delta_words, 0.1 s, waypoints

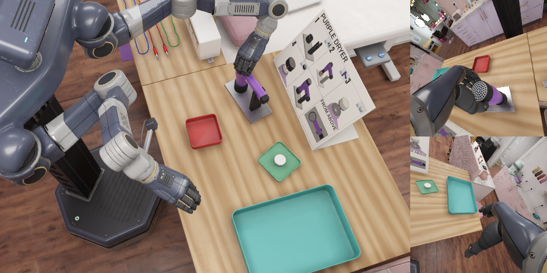R -65 1059 318, 0 100 0, 94 0 -34, 96, tips 15 -12 123, 21 106 124, 4 106 125, -13 107 122, -28 104 102. L 157 1265 853, 0 100 0, 64 0 77, 54, tips 15 -11 125, 21 -81 125, 4 -80 125, -12 -80 122, -27 -83 111. Base. Camera 1450, 1 91 41, 100 -1 0

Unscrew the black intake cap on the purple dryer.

R right 0 tipaway 0 L right 0 ccw 4 close 16t500485498i500507499m500502500r500503500l499504498 B500500500
